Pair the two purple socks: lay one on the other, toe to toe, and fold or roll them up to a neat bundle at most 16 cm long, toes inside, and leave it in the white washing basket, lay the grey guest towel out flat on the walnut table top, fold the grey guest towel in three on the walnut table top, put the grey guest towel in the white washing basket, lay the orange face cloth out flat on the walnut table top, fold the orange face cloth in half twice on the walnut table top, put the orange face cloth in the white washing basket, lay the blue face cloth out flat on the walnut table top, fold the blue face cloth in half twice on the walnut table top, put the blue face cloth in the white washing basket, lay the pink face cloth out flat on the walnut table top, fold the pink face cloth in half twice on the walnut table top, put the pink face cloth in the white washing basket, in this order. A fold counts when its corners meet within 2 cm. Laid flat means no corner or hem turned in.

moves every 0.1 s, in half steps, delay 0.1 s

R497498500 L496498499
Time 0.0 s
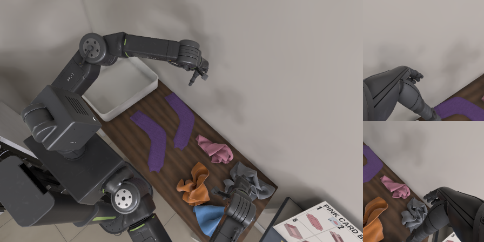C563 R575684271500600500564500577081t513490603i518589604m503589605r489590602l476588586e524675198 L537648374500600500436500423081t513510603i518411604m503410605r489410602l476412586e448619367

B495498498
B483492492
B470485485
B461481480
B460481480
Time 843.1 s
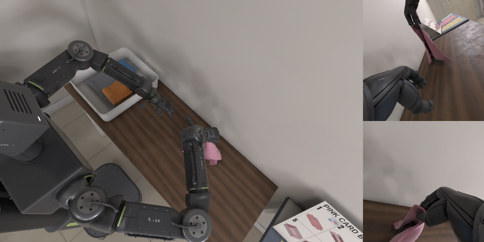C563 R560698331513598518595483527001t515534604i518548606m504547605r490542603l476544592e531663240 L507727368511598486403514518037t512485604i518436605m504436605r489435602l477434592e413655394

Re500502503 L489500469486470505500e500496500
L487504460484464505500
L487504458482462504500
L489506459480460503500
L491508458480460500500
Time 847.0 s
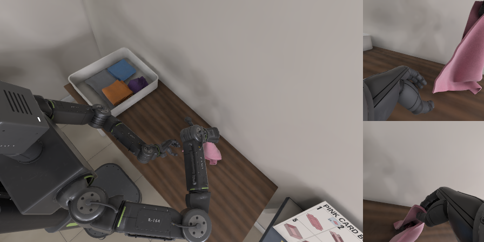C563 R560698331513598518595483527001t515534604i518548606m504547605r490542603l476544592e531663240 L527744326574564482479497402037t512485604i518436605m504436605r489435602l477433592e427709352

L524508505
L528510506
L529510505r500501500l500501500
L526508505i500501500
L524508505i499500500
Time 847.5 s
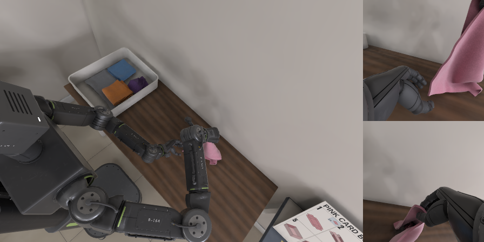C563 R560698331513598518595483527001t515534604i518548606m504547605r490542603l476544592e531663240 L534747327574564482479497402037t512485604i518436605m504436605r489436602l477434592e431707348

L521506506t501495500i500502500m500501500
L518504503t501499500r500501500
L512502504t501497500i500502500l500501500
L506502502t500501500
L502500501
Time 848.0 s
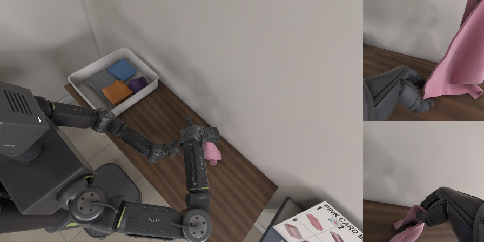C563 R560698331513598518595483527001t515534604i518548606m504547605r490542603l476544592e531663240 L538748328574564482479497402033t513482604i518438605m504437605r489437602l477435592e433706345

Li500499500
hold
Lt500499500i500501500m500502500r500502500l500501500
Lt500497500i500502500m500501500l500502500
Lt500499500m500502500l499500500
Lt500496500i500502500l500501500
Lt500499500r500502500
Lt500499500l500503500
Lt500494499i500503500m500502500r500502500
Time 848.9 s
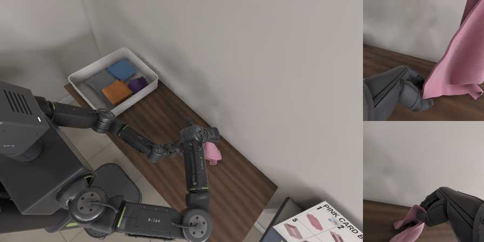C563 R560698331513598518595483527001t515534604i518548606m504547605r490542603l476544592e531663240 L538748328574564482479497402028t513480604i518440605m504439605r489440602l477437592e434706344

Lt500500501i500501500m499500500
Lt500495500i500503500m500502500
Lt500502500i500499500m500501500
Lt500499500i500502500m500502500r500503500l500503500
Lt500499500i500501500m499500500
Lt500493499i500503500m500501500l500503500
Lt500501500i500499500
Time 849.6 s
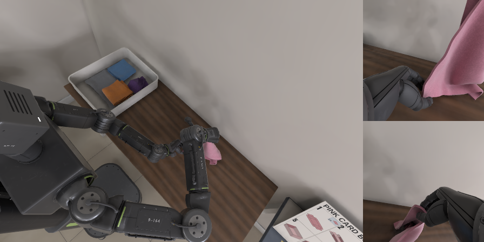C563 R560698331513598518595483527001t515534604i518548606m504547605r490542603l476544592e531663240 L538748328574564482479497402022t513477604i518444605m503442605r489443602l477441592e434706344

Lt500497500i500502500m500502500r500504500l500504500
Lt500501501r500502500l500503500
Lt500498500i500504500m500505500r500503500
Lt500499500
Lt500495499m500501500
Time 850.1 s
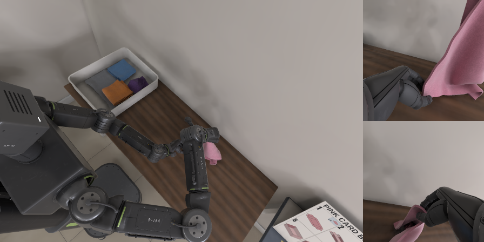C563 R560698331513598518595483527001t515534604i518548606m504547605r490542603l476544592e531663240 L538748328574564482479497402016t513474604i518447605m503446605r489447602l477445592e434706344

Lt500499500m500501500
Lt500497500i500502500r500505500l500506500
Lt500500501m500502500r500502500l500503500
Lt500497500i500505500m500505500r500504500l500504500
Lt500497500
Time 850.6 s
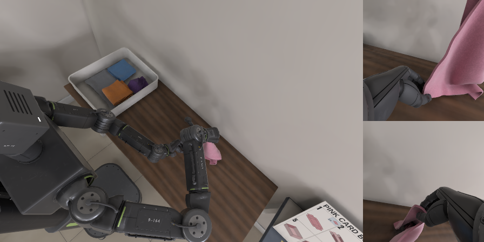C563 R560698331513598518595483527001t515534604i518548606m504547605r490542603l476544592e531663240 L538748328574564482479497402009t513471605i518450605m503449605r489451602l477449592e434706344

Lt500495500i500505500m500505500r500505500l500505500
Li500505500m500505500r500505500l500506500
Lt500495500i500506500m500505500r500506500l500506499
Lt500493500i500507499m500505500r500506500l500506499
Lt500492499i500508498m500505500r500505500l500505500
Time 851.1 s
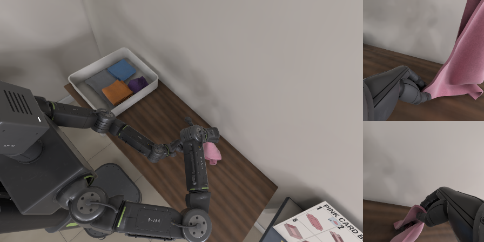C563 R560698331513598518595483527001t515534604i518548606m504547605r490542603l476544592e531663240 L538748328574564482479497402001t513469606i518454607m503457606r489460603l477458592e434706344

Lt500496498i500506498m500506499
Lt500488497i499507498m500502499
Lt501481495i498510497m501503498
Lt502475491i498512495m501504497
Lt502476492m501506497
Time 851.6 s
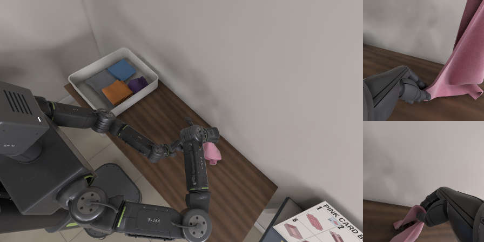C563 R560698331513598518595483527001t515534604i518548606m504547605r490542603l476544592e531663240 L538748328574564482479497402000t512467606i518454607m504458606r489462602l477461592e434706344

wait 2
Li498515494
hold
R496494499502498501500 L496494502
R494490501505498504500 L491488506503504502500
R496480502510498510500 L485476514506508505500e495490534
R495470504515498516500 L478464523514514508500e490484553
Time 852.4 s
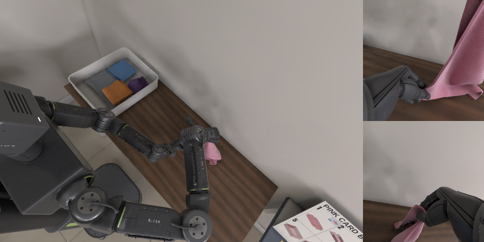C563 R559696331510597521595484527001t515534604i518548606m504547605r490542603l476544592e531662239 L537747329573566481477498403000t512467606i517453607m504458606r489462602l477461592e433705347

R494462505519498522500 L473454529517520510500
R492460504520498523500 L467448533519522512500
R492462504519498522500 L466448535519520512500
R492468504517498520500 L467446537520520510500
R494472505517498520500 L468448539520518510500e483464565
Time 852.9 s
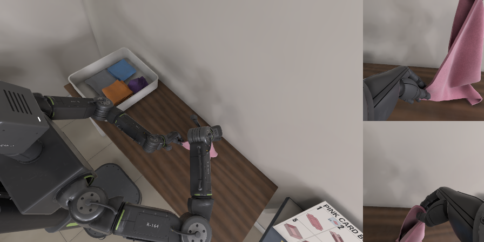C563 R558689332494594534596496527001t515534604i518548605m504547605r490542603l476544592e531660236 L530736336564574481463509408000t512467606i517453607m504458606r489462602l477461592e429701362

R495474506516500519500 L467448540520518510500
R495476506515500516500 L469450541518516509500
R495476506515500516500 L469450544518514509500
R495480506515500514500 L471450545518514509500
R495480506515502514500 L472450547517512508500
